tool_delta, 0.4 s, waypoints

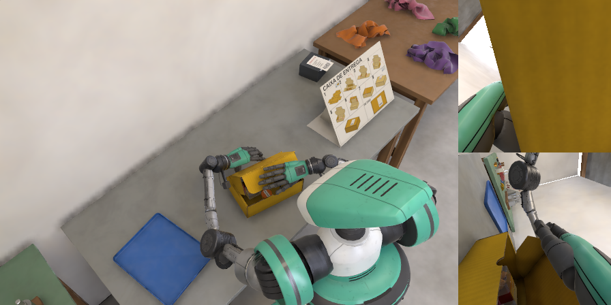R 83 1254 848, -75 61 25, -62 -52 -59, 30, tips 55 104 75, 27 144 97, 5 154 102, -17 144 98, -39 121 88. L -7 1320 971, 33 89 33, -84 43 -33, 96, tips 16 11 123, 24 -110 123, 4 -106 125, -13 -107 122, -28 -104 102. Base. Camera 1378, -6 78 62, 100 7 0

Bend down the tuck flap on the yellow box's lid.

R473545442507534529500i500500500m500500500r500500500l500502497 L502500500500500501500t499501500i504502501m499500500r500500500l500500500 B500500500
